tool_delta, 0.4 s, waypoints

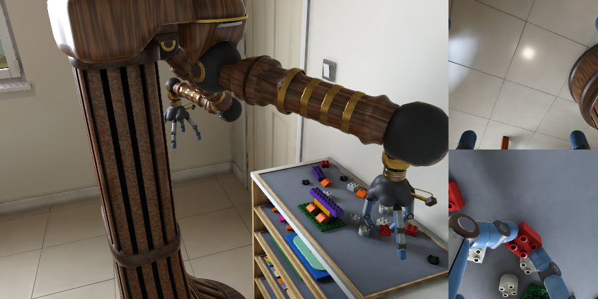R 465 711 917, 0 100 0, -100 0 5, 25, tips 0 -22 177, 133 0 168, 0 22 178, -133 0 168. L -276 752 1806, 0 100 0, 99 0 -11, 195, tips 0 110 179, 110 0 179, 0 -110 179, -110 0 179. Base. Camera 767, -2 42 91, 100 4 0

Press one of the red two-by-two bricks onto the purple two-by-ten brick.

R446569454500500479485t500526484i487500508m500463474r513500507 L500500501500500500500 B500500500
